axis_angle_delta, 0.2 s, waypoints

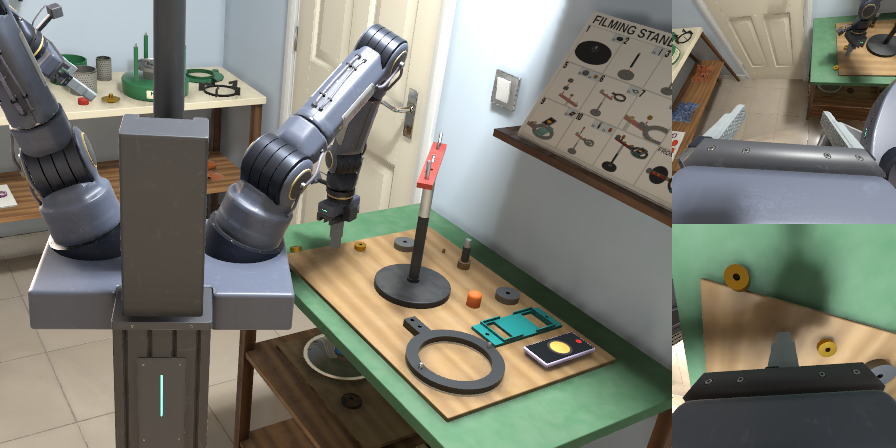R 351 -392 823, -1 -1 -100, 69 -73 0, 0. L 371 204 1193, 46 -61 -64, -87 -44 -20, 110. Base. Camera -1337 -54 1717, 88 -17 -44, -14 -98 10

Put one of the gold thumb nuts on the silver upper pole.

right position: 1.2 2.4 2.7; rotation: -0.31 0.43 -0.85 8.0; gripper: 3.9
left position: 0.0 0.1 0.0; rotation: -0.68 -0.73 0.00 0.1
base: 0.0 0.0 0.0
